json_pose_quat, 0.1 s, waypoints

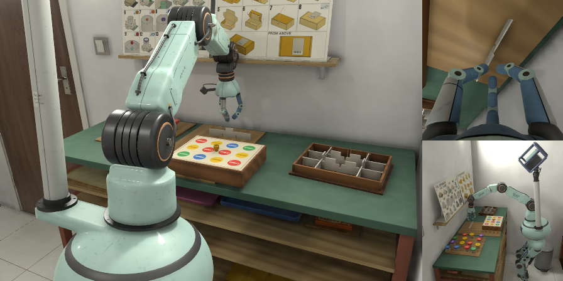R 641 103 96, 10 0 -100, 99 -2 10, 18, tips 0 -17 147, 14 9 146, -14 8 146. Base. Camera -569 -458 535, 82 44 -37, 45 -89 -5
{"arm": {"position": [0.641, 0.103, 0.096], "rotation": [0.035, 0.713, 0.699, 0.035], "gripper": 0.018, "thumb": [0.000, -0.017, 0.147], "index": [0.014, 0.009, 0.146], "middle": [-0.014, 0.008, 0.146]}, "base": [0.000, 0.000, 0.000]}

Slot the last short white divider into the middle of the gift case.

{"arm": {"position": [0.640, 0.103, 0.096], "gripper": 0.019, "index": [0.015, 0.009, 0.146], "middle": [-0.015, 0.009, 0.147]}}
